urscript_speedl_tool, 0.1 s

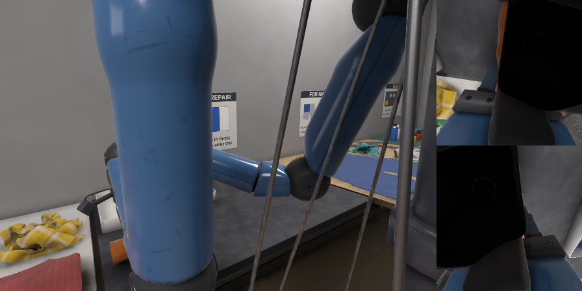R -120 344 564, -1 100 2, -51 -2 86, 48. L -219 343 505, -1 100 1, 51 2 -86, 46. Base. Camera 388, -1 20 98, 100 4 0

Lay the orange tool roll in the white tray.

speedl(in_tool([0.000, -0.004, -0.002, 0.00, 0.00, 0.00]), a=5) # right
rq_move(132) # right
speedl(in_tool([0.000, 0.000, 0.000, 0.00, 0.00, 0.00]), a=5) # left
rq_move(131) # left
set_base([0.000, 0.000, 0.00])
